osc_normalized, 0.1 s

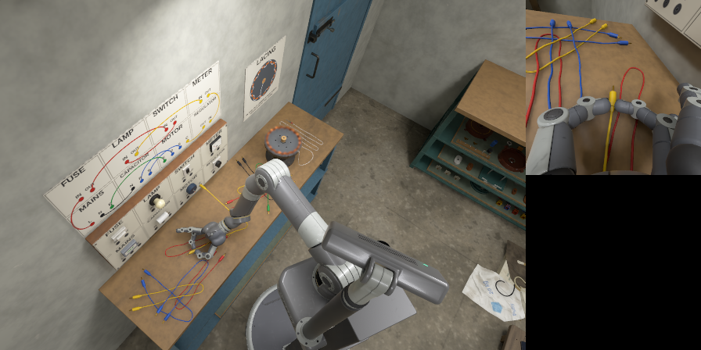R 466 417 836, -10 84 -53, 96 22 17, 5, tips 0 -16 158, 30 110 168, 0 12 160, -30 111 168. Base. Camera -116 444 2381, 46 -26 -85, -39 -92 7

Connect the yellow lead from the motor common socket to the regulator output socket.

[-0.038, -0.075, 0.023, 0.000, 0.000, 0.000, 1.00, 0.000, 0.000, 0.000, 0.000, -0.016, 0.011, 0.000, 0.000, 0.000, 0.000, 0.000, 0.000, 0.000, 0.000, 0.000]
